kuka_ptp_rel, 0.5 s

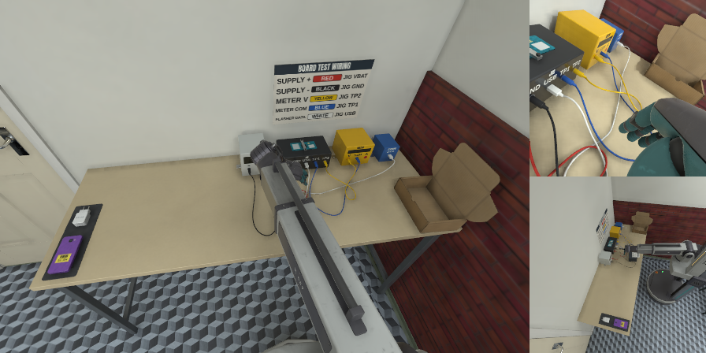R joints -16 86 134 -39 -82 104, 713 75 132, 19 3 -98, 17 -98 0, 93, tips 15 -10 122, 21 103 119, 4 105 123, -12 106 119, -28 102 98. Torso joints 688. Base. Head 0 46. Camera 40 174 848, 69 0 -72, 0 -100 0

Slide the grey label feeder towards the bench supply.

PTP_REL {A1 -0.05, A2 -0.03, A3 0.6, A4 -0.03, A5 -0.03, A6 0.04}
SET_base({forward -108.9, left -55.0, turn_left -0.14})
